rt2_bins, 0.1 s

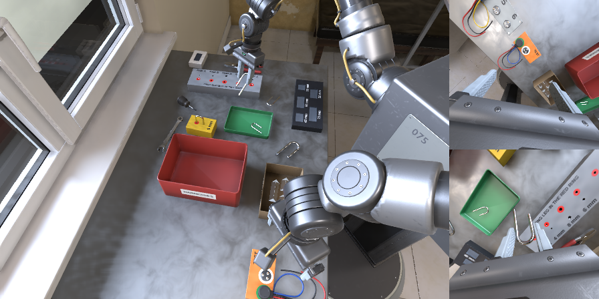R 220 -630 124, 16 4 -99, 24 -97 0, 38. L 457 -17 259, 0 0 -100, 0 -100 0, 110. Camera 623 72 846, -22 -51 -83, -90 44 -4

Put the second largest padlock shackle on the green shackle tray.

0 131 132 125 130 119 140 254 128 128 128 128 128 128 0
